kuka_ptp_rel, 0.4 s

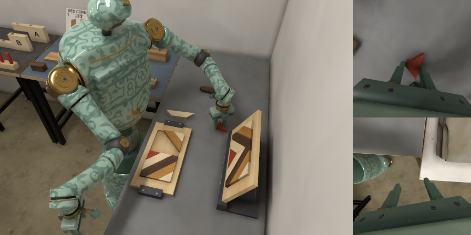R joints 52 -8 68 104 73 142 2, 354 -496 93, -2 0 -100, 66 -75 -1, 60. L joints 43 44 -51 96 92 -111 -139, 456 279 31, 1 0 -100, 55 83 0, 38. Torso joints 393. Base. Camera 867 -592 1063, -43 54 -72, 78 62 0

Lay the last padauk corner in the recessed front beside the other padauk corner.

R: PTP_REL {A1 0.01, A2 0.03, A3 -0.01, A4 -0.06, A5 0.00, A6 0.00, A7 0.03}
L: PTP_REL {A1 4.17, A2 1.40, A3 -1.68, A4 6.69, A5 7.78, A6 -6.67, A7 10.10}
L: GRIP(31.9)
